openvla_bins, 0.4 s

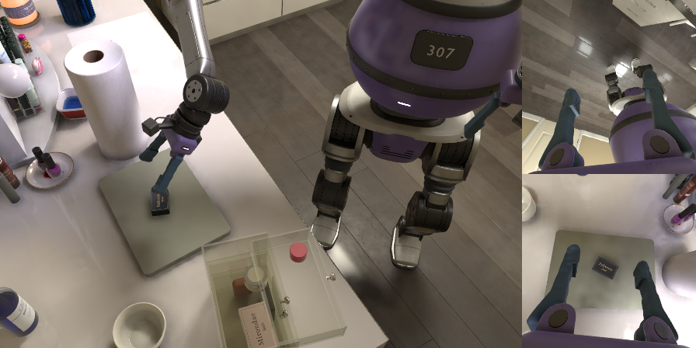R -228 -6 962, -58 71 39, -41 -67 62, 87. L 421 -65 780, 1 61 79, -96 -21 17, 100. Camera 892, -1 -61 -79

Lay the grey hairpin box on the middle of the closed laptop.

done
